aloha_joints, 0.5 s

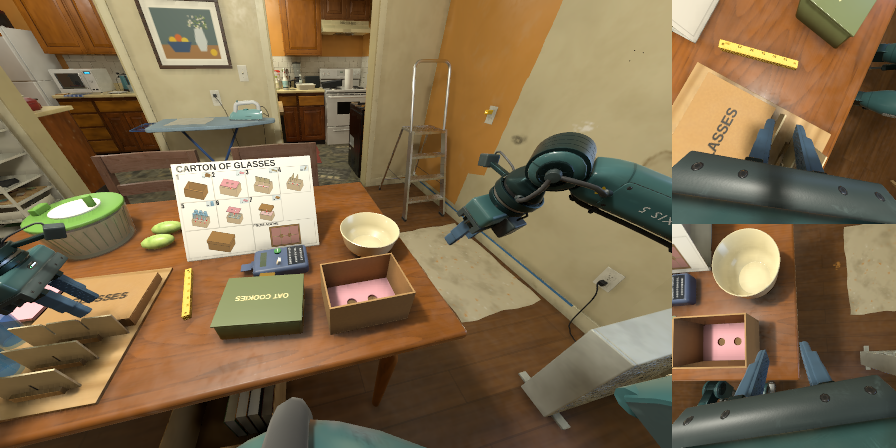R joints 68 79 -54 121 -97 83 27, 439 -337 977, 41 9 -91, 22 -98 1, 44. L joints 66 73 -63 81 -77 88 -67, 462 432 888, 5 -36 -93, -96 -28 6, 27. Torso joints 329. Base. Head -9 36. Camera 116 -14 1274, 80 -13 -58, -16 -99 0
[1.152, 1.273, -1.097, 1.416, -1.343, 1.534, -1.164, 0.25, 1.193, 1.386, -0.940, 2.114, -1.699, 1.446, 0.478, 0.40, 0.329, 0.000, 0.000, 0.000, -0.165, 0.623]

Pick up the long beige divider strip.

[1.239, 1.144, -1.075, 0.813, -1.402, 1.756, -1.870, 0.25, 1.193, 1.386, -0.940, 2.114, -1.699, 1.446, 0.477, 0.40, 0.329, 0.000, 0.000, 0.000, -0.165, 0.623]
